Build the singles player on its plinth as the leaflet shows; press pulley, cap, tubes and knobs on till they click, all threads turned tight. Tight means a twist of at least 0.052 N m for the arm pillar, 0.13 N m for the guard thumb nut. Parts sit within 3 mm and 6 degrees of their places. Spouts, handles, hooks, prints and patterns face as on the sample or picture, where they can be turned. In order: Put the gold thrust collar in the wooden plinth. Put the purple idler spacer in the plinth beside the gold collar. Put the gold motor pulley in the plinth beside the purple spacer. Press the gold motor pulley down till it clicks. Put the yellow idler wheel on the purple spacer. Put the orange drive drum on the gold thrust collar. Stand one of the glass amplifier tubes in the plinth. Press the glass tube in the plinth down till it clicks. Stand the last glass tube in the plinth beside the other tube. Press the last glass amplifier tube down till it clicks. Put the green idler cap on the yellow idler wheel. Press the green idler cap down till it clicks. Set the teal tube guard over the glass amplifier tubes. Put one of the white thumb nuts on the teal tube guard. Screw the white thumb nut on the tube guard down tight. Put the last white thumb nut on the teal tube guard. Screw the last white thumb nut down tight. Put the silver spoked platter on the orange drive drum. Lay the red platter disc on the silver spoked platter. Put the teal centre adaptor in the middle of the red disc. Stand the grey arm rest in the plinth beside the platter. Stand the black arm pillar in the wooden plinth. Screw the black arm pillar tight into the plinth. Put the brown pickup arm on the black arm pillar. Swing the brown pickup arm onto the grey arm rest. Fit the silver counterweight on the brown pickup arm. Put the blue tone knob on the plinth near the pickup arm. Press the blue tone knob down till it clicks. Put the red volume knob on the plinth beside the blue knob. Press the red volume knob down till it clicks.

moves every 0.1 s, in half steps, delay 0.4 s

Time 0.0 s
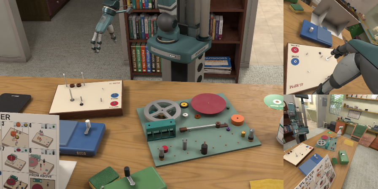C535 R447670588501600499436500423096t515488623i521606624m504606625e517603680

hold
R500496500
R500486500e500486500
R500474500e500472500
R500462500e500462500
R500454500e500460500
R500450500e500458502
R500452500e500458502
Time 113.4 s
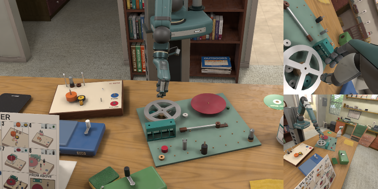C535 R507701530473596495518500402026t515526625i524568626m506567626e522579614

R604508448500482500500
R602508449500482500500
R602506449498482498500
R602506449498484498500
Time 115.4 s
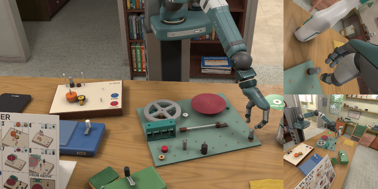C535 R592710487479596483563500422026t515526625i524568626m506567626e556616589

R500530500
R500526500
R500522500
hold
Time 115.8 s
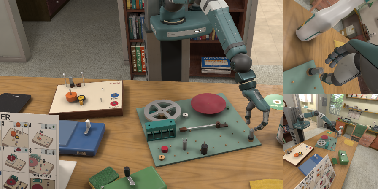C535 R592713486479596483563500422026t515526625i524568626m506567626e556618588

hold
R498500502t500506500i500494500m500494500
hold
R500500500t500506500i500494500m500493499
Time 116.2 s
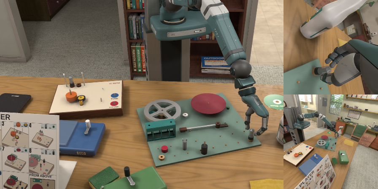C535 R592719486479596483563500422026t515526625i524568626m506567626e557622587

Rt500505500i500494500m500493499
Rt500501500i500494500m500498500
Ri500494499m500499499
Rt500504499i499498499m500498499
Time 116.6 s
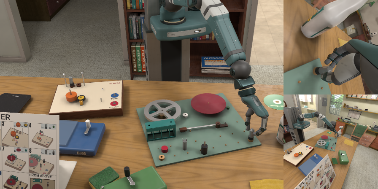C535 R592720487479596483563500422018t515530625i524564626m506563626e557622587

Rt501509498i499498499m500496498
Rt501512497i499497499m500494498
hold
Rt501510497
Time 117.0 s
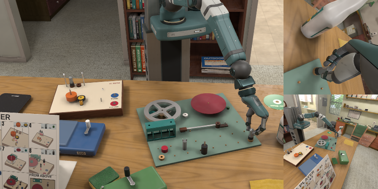C535 R592720487479596483563500422014t515531625i525558626m506561626e557622587

Ri499495499
hold
hold
R500478500i499495498
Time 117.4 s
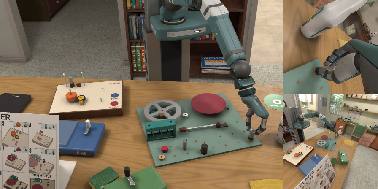C535 R592720487479596483563500422012t515533625i524558626m507560626e557622587

R500452500
R500424500t500510497
R498410500
R498406500
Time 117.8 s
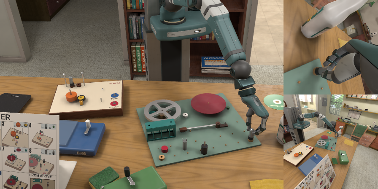C535 R592719487479596483563500422011t516533625i524558626m507560626e557621587

R500410500
R500430500
R500452500
R500476498
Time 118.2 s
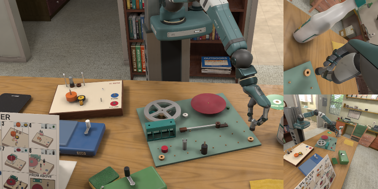C535 R592705487479596483563500422011t515533625i524557626m507560626e556614590

hold
hold
hold
B500500499
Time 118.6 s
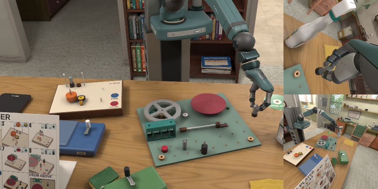C535 R592690487479596483563500422011t515532625i524557626m507560626e554606593

B499500495
B498500488
B496500479
R496500501 B495500470
B493500461
